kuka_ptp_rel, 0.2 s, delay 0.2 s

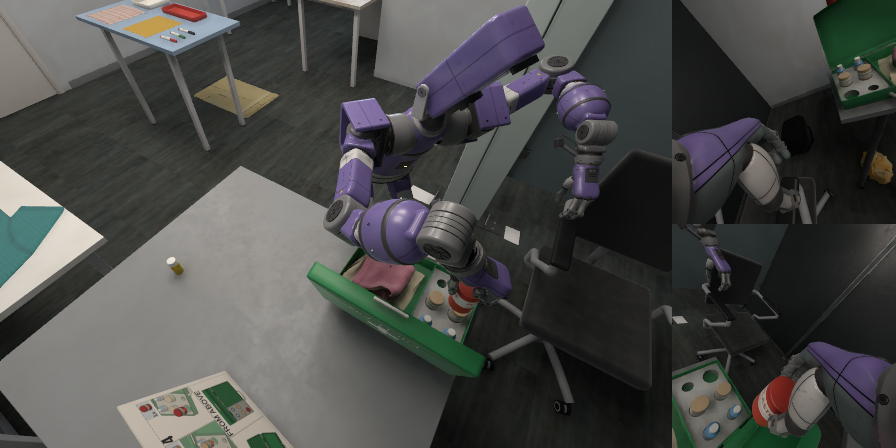R joints 121 28 -38 68 84 -103 -26, 602 -148 1094, 0 0 -100, 43 90 0, 43, tips 15 15 124, 24 74 125, 6 73 125, -10 42 56. L joints 87 113 -51 130 103 -48 1, 383 362 948, 0 0 -100, -94 34 0, 45, tips 15 -17 124, 24 -76 125, 7 -77 125, -10 -40 66. Torso joints 322. Base. Camera 779 -479 1648, -59 18 -79, 28 96 1

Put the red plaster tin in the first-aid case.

R: PTP_REL {A1 -5.13, A2 -0.50, A3 -0.43, A4 6.32, A5 0.20, A6 1.98, A7 0.31}
R: GRIP(27.9)
L: GRIP(45.3)
